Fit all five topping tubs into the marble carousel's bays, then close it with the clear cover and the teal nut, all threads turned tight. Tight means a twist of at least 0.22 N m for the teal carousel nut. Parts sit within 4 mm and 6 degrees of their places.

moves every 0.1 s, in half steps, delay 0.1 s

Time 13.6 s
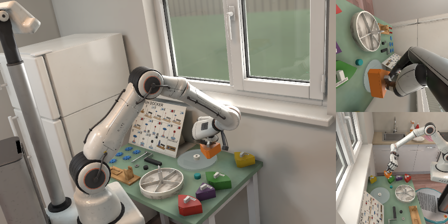C520 R519687619515573567403496526000t521549676i524578678m509564589r485560580l469559572e469578530

R453498474498460501500
R454500476498460501500
R453500479499460503500
R454500481499460503500
R457498482498460501500
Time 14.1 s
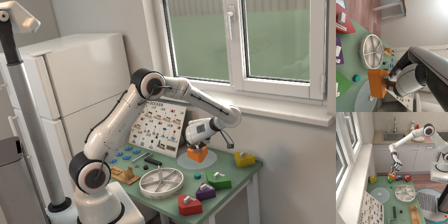C520 R505687612490573568401496489000t521549676i524578678m509564589r485560580l469559572e471581532

R456500484496460502500
R457500486498460501500
R457500486498462501500
R459498485498462501500
R458498488499460503500
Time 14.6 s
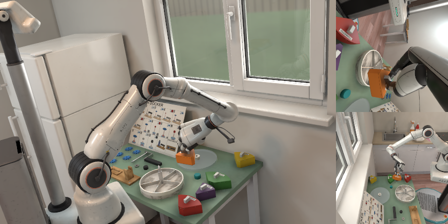C520 R492687608467574559411496455000t521549676i524578678m509564589r485560580l469559572e470583537

R459500490499460503500
R460500491498460501500
R459500494498460501500
R459498494498460501500
R459500494498460501500
